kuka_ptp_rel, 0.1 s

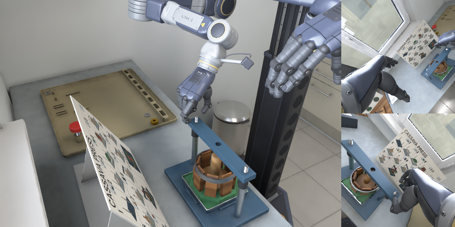R joints 3 97 -93 102 59 -86 92, 424 84 211, 0 0 -100, 99 16 0, 32, tips 16 15 110, 16 79 112, 6 44 75, -10 40 66, -21 39 60. L joints 71 102 -41 76 103 -104 -12, 446 373 471, 0 0 -100, -88 48 0, 96, tips 15 12 123, 21 -106 124, 4 -106 125, -13 -107 122, -28 -104 102. Torso joints 604. Base. Camera 887 595 725, -48 -65 -59, -80 59 -1

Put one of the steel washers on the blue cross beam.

R: PTP_REL {A1 7.36, A2 0.31, A3 0.61, A4 4.84, A5 0.48, A6 4.07, A7 -5.35}
R: GRIP(24.2)
L: PTP_REL {A1 -0.04, A2 0.13, A3 0.03, A4 -0.19, A5 0.04, A6 -0.07, A7 -0.05}
SET_torso({t1 -0.9})
